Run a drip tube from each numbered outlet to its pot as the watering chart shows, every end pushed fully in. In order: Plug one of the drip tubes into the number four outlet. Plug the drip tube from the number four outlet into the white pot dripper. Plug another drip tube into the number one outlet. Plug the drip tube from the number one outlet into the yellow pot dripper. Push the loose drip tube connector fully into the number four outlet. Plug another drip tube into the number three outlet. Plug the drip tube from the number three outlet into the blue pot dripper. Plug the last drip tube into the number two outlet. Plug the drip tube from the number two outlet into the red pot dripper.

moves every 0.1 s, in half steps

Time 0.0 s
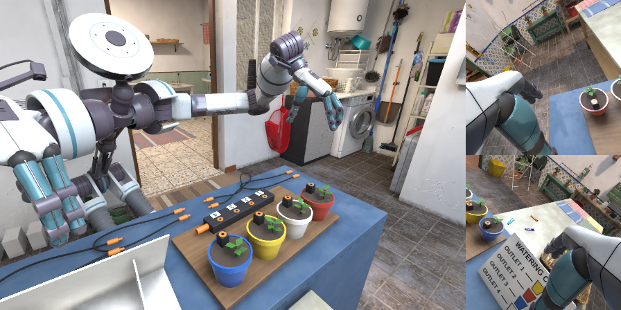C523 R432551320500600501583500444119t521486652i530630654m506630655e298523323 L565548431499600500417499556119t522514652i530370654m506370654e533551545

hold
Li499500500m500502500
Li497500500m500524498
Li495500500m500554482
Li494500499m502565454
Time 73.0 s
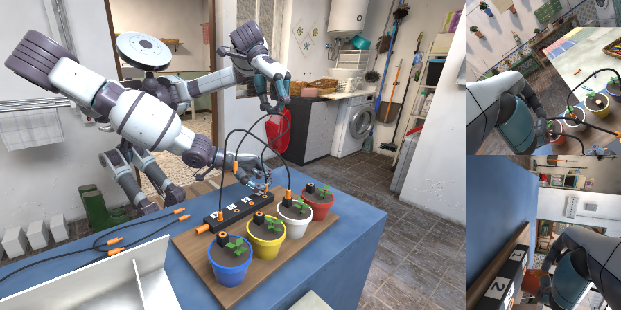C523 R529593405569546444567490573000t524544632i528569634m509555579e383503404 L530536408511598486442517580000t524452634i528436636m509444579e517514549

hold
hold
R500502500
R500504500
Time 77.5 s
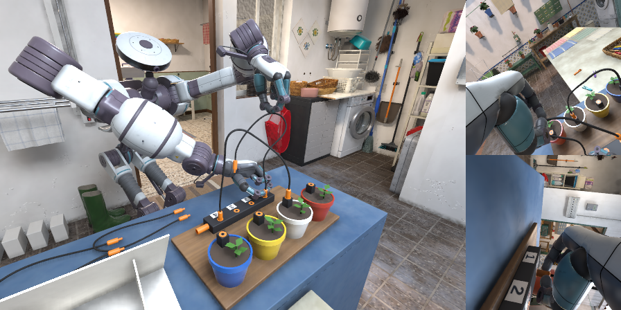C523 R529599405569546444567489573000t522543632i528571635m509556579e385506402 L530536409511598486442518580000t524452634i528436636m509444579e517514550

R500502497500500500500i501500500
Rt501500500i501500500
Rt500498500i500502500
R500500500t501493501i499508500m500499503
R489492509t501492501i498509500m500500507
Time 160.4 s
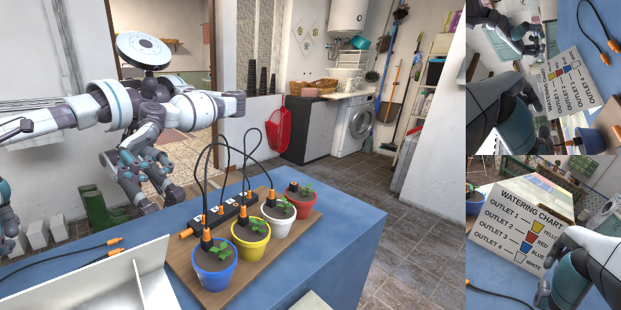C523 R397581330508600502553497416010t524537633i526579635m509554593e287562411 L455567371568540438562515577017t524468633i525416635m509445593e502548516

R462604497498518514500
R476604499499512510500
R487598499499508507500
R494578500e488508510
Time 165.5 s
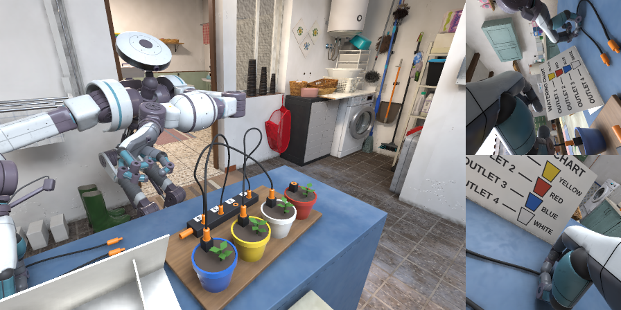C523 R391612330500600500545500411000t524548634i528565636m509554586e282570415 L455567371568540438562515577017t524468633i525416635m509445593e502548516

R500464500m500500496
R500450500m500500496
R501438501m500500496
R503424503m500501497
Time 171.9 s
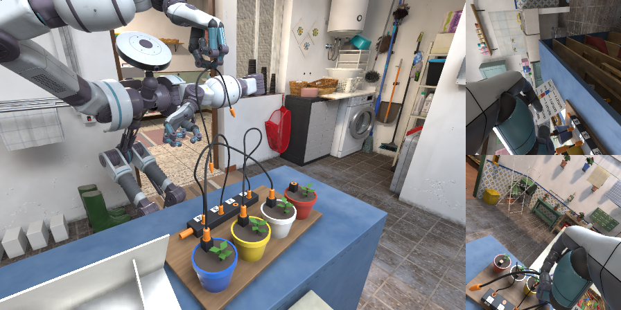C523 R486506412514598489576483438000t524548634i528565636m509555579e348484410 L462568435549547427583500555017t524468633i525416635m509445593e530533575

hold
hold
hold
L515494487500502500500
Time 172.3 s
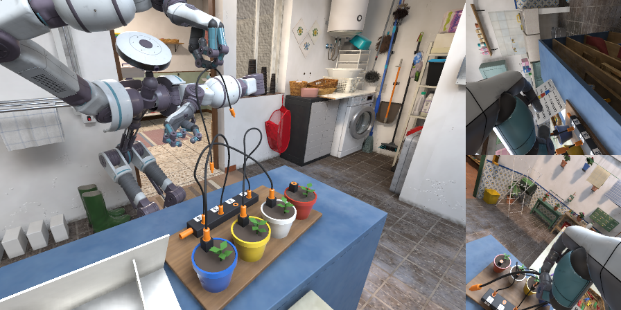C523 R486506412514598489576483438000t524548634i528565636m509555579e348484410 L462568435549547427583500555017t524468633i525416635m509445593e530533575

L532490472
L555484453501506499500
L568482440501508499500e490446499
L574486430501508499500e484440485
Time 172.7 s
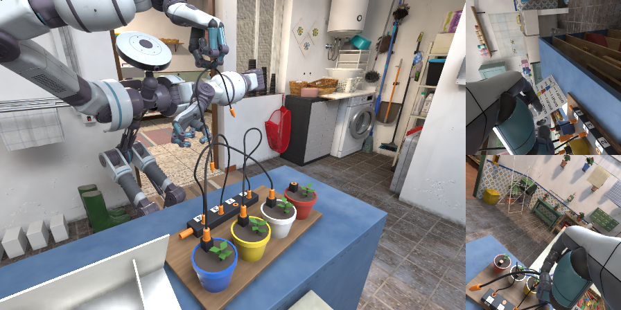C523 R486506412514598489576483438000t524548634i528565636m509555579e348484410 L471566427547547425585499552017t524468633i525416635m509445593e529527575

L566498430501508499500
L549508442
L533512459
L515510478
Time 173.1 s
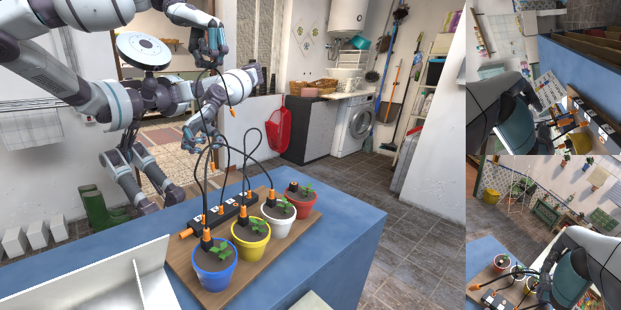C523 R486506411514598489576483438000t524548634i528565636m509555579e348484410 L482567414544547424587498549017t524468633i525416635m509445593e526520570

hold
L500500500
hold
hold
hold
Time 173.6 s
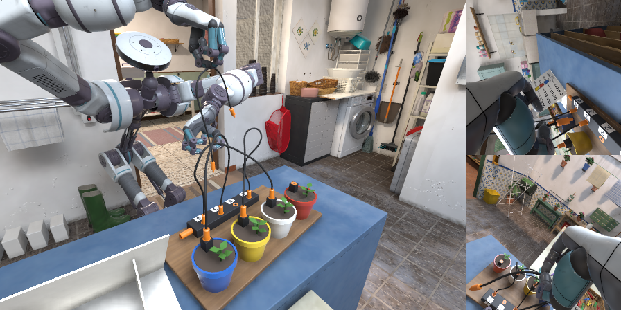C523 R486506412514598489576483438000t524548634i528565636m509555579e348484410 L482567414545547424587498549017t524468633i525416635m509445593e526520569

L505512494
L510524487
L515534481
L515534481t500498500i500502500
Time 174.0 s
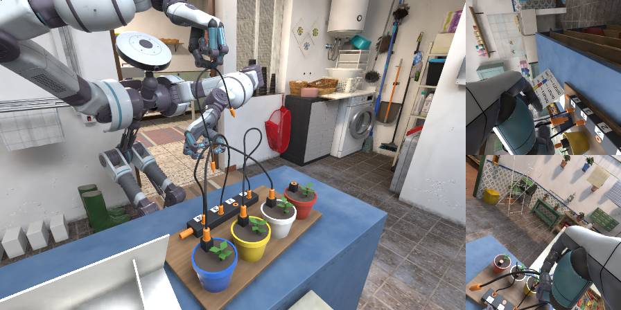C523 R486506412514598489576483438000t524548634i528565636m509555579e348484410 L484571412544547424587498549017t524468633i525416635m509445593e527523568

L516532483t500499500i500501500
L514528485t500494498i501505498m500500498
L508516491t500499500i500502500m500501500
L503508497t500499500m500500501
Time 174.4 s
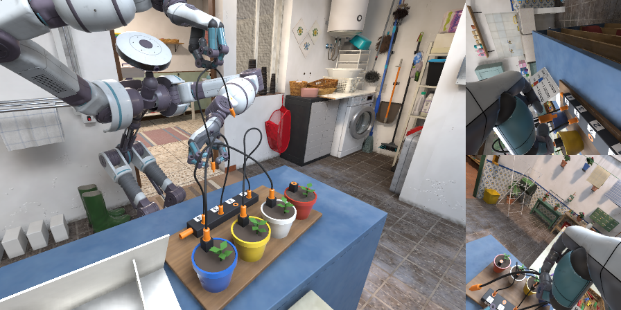C523 R486506412514598489576483438000t524548634i528565636m509555579e348484410 L487576409544547424587498549011t524464633i526420634m509446592e527527565

Lt501495498i501506498m500500499
Lt500501500i500501500m500499500
Lt499499501i500503501
Lt499498501i500503501m500500501
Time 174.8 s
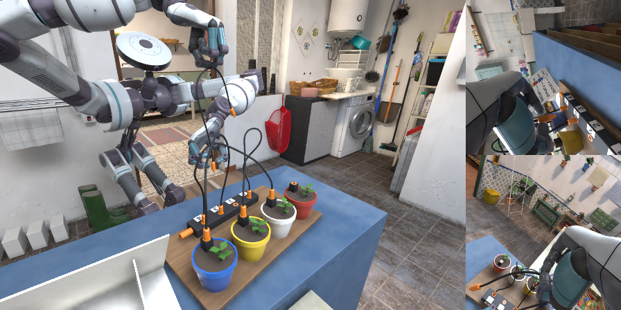C523 R486506412514598489576483438000t524548634i528565636m509555579e348484410 L487577409545547424587498549009t524463633i526422635m509445592e527527565

Li501505500
Lt500496500i500505500
Lt500496500i500505500
Li500505500
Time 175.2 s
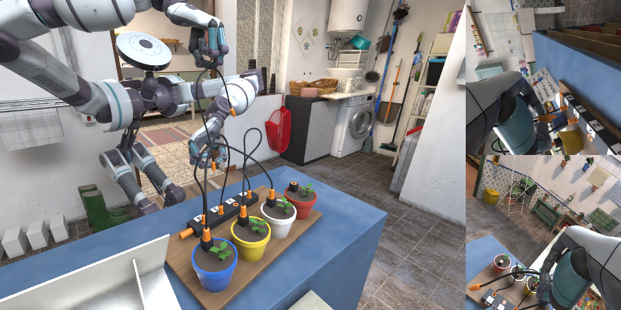C523 R486506412514598489576483438000t524548634i528565636m509555579e348484410 L487577409545547424587498549003t524459633i527427635m509445593e527527565

Lt501500500i500502500
Lt501494497i501507496m500500498
Lt502485492i503514491m500501496
Lt503480489i504518488
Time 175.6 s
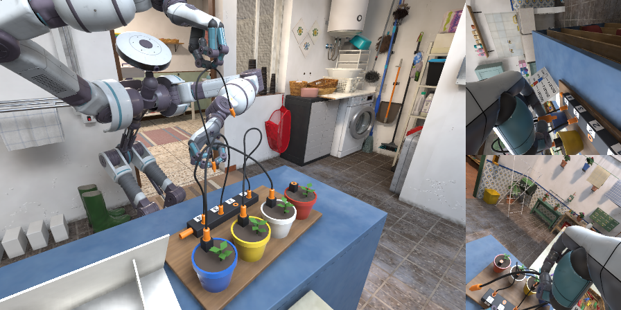C523 R486506412514598489576483438000t524548634i528565636m509555579e348484410 L487577409545547424587498549000t524457632i527431634m509446591e527527565

Lm500500496
Lt503480490i504518490m500500496
Lm500500496
Li504518489m500500496
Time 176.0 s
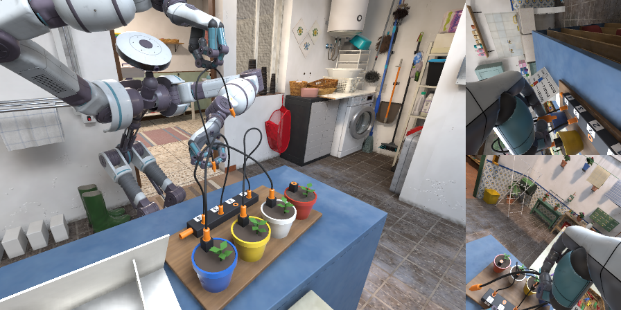C523 R486506412514598489576483438000t524548634i528565636m509555579e348484410 L487577409545547424587498549000t524456632i527431635m509446586e527527565

Lt503480489m500500496
R504504496 L505504494500498500500
R512514490 L518512484499496501500m500500497
R524526481e517512491 L532520472497492503500
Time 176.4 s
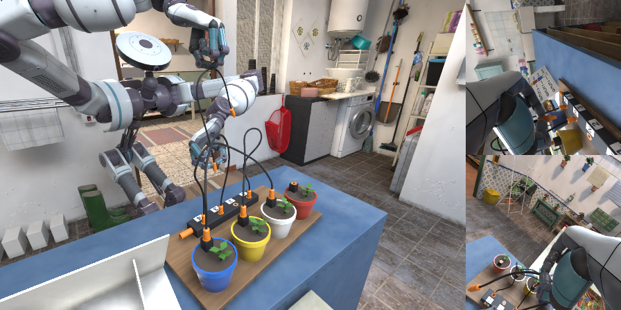C523 R487507411514598489576482438000t524548634i528565636m509555579e349484410 L488577407545547424586498551000t524456633i527432635m509446581e527529564

R532536475e524514489 L543528461495486506500m500499498
R537540472e527514489 L550532456492482506500
R537540472 L550534456490480507500
R535544475 L547534459490480505500
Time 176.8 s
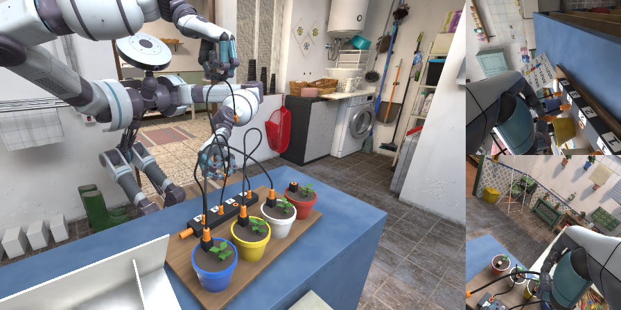C523 R494514406513599490576483438000t524548634i528565636m509555579e354487408 L497583399551546428580504560000t524456633i527432635m509445579e527544560

R528550479499500499500 L540542464490482505500
R519552485 L532544472493486502500
R508550494 L519544485494492500500
R499534501 L508530494
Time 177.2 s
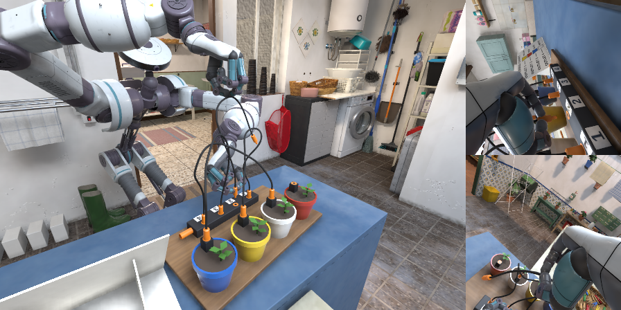C523 R499525402513598489576483438000t524548634i528565636m509555579e357490406 L504592394557545431574509567000t524456633i527432635m509445579e526560556

R496516504 L500516500
hold
hold
hold
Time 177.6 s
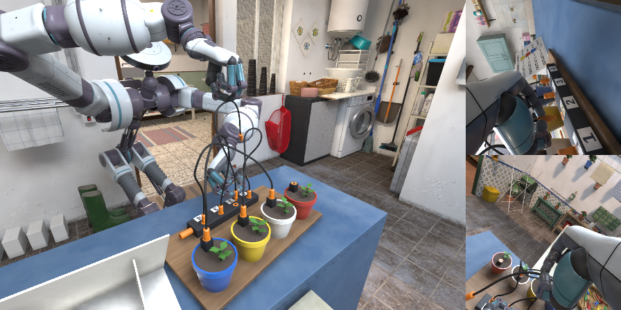C523 R498527403514598489576482438000t524548634i528565636m509555579e356490406 L504593394557544431574509567000t524456633i527432635m509445579e526563556

hold
hold
hold
hold
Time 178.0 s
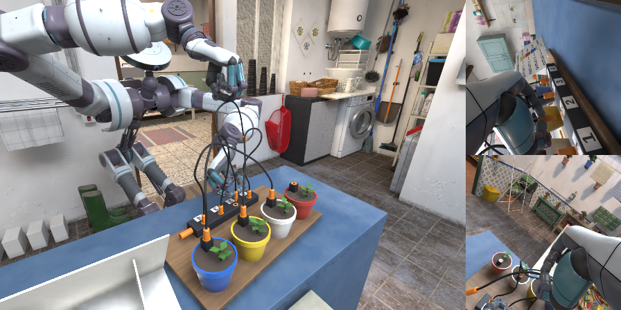C523 R498527403514598489576482438000t524548634i528565636m509555579e356490406 L504594394557544431574509567000t524456633i527432635m509445579e526563556

hold
hold
hold
hold
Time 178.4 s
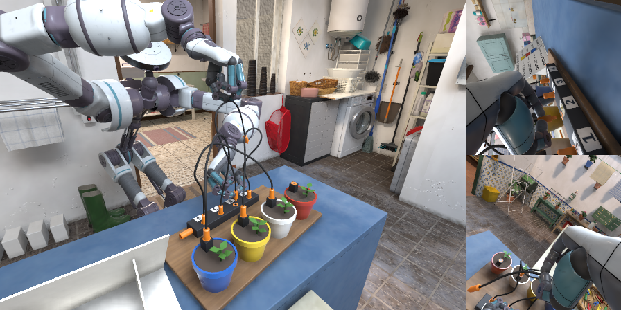C523 R498527403514598489576482438000t524548634i528565636m509555579e356490406 L504594394557544431574509567000t524456633i527432635m509445579e526563556

hold
hold
hold
hold
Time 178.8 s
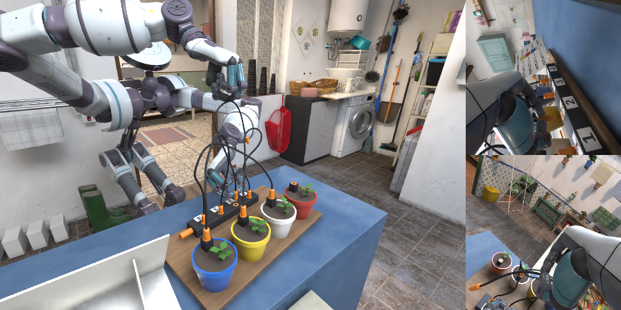C523 R498527403514598489576482438000t524548634i528565636m509555579e356490406 L504594394557544431574509567000t524456633i527432635m509445579e526563556

hold
hold
hold
L500504500
L500508500
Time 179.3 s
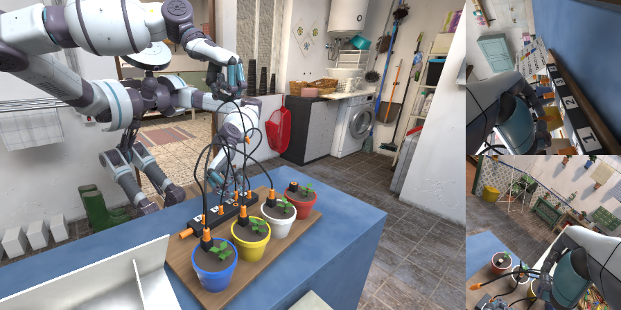C523 R498527403514598489576482438000t524548634i528565636m509555579e356490406 L504594394557544431574509567000t524456633i527432635m509445579e526563556

L500510500
L499510501
L497508500
L500510500
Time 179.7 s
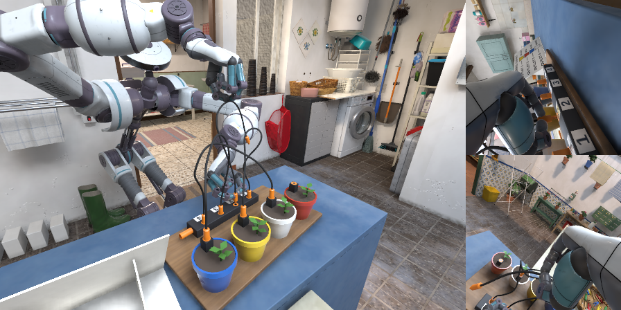C523 R498527403514598489576482438000t524548634i528565636m509555579e356490406 L504596394557544431574509567000t524456633i527432635m509445579e526565557

L500508500t504480489m500499499
L500510500
hold
hold
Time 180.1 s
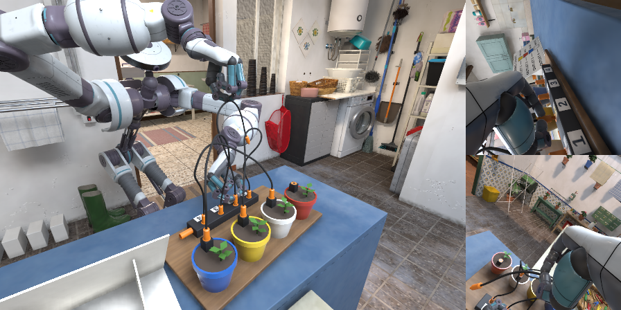C523 R498527403514598489576482438000t524548634i528565636m509555579e356490406 L504597394557544431574509567000t524456633i527431635m509444579e525566556

L500504500
hold
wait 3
L503506500
hold
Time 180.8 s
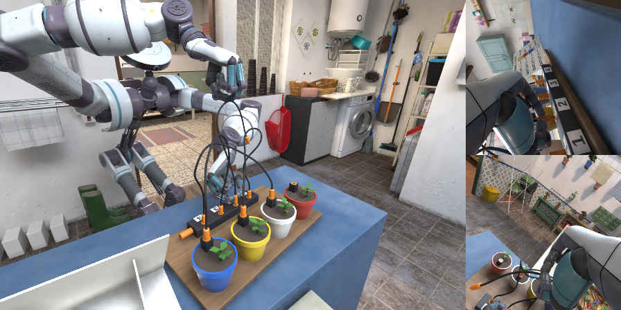C523 R498527403514598489576482438000t524548634i528565636m509555579e356490406 L504597394557544431574509567000t524456632i527431635m509444578e525566557

L504508498
L504510498
L503514500
L504514501
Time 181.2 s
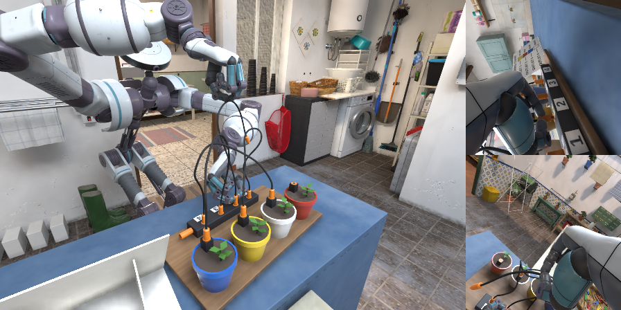C523 R498527403514598489576482438000t524548634i528565636m509555579e356490406 L504598393557544431574509567000t524456632i527431635m509444578e525567556

L504516501
L506518500
L506520500
L506520500
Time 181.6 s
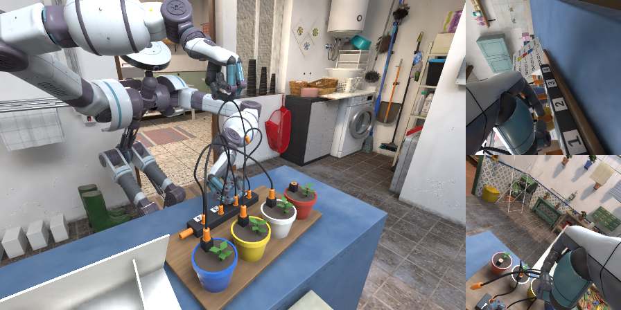C523 R498526403514598489576482438000t524548634i528565636m509555579e356490406 L504598394557543430574509567000t523456632i527431635m509444578e525568557

L506522500
L506524500
L506520500
L506522500
